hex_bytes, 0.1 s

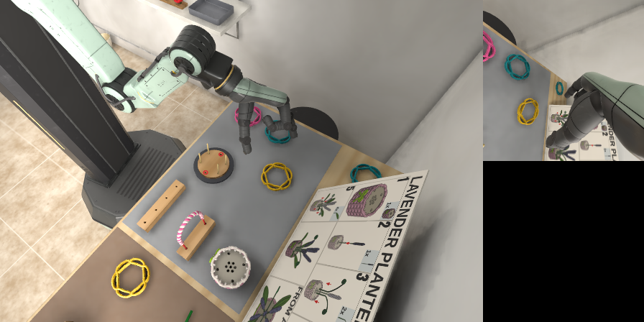R 57 545 380, 20 83 -52, 94 0 35, 68, tips 20 -3 149, 20 115 150, 8 53 90, -13 48 79. Camera 700, -2 86 51, 100 2 0

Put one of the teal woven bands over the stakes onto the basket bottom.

78B9068547D67D27C5698800800800800800800800800800800800800
